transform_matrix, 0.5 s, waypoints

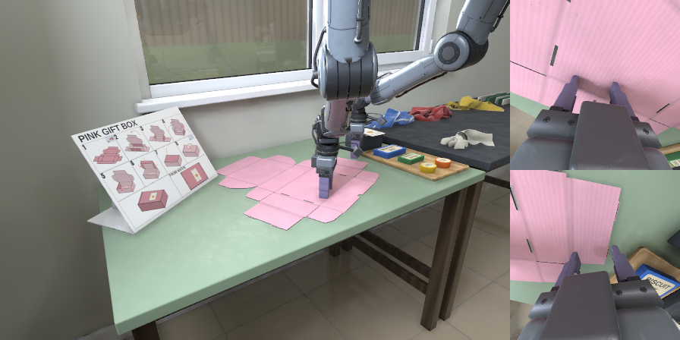R 486 -280 47, 1 0 -100, 63 -78 0, 60. L 345 -10 15, 1 1 -100, 63 -78 0, 60. Base. Camera -327 589 446, 82 -43 -37, -48 -88 -6
right matrix: 0.778 0.629 0.007 0.486 0.629 -0.778 0.002 -0.280 0.007 0.002 -1.000 0.047; gripper: 0.060
left matrix: 0.776 0.631 0.006 0.345 0.631 -0.776 0.005 -0.010 0.008 0.000 -1.000 0.015; gripper: 0.060
base: 0.000 0.000 0.000

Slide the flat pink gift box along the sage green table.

right matrix: 0.794 0.608 0.006 0.480 0.608 -0.794 0.002 -0.274 0.006 0.002 -1.000 0.046
left matrix: 0.776 0.631 -0.001 0.333 0.631 -0.776 0.003 -0.013 0.001 -0.003 -1.000 0.008
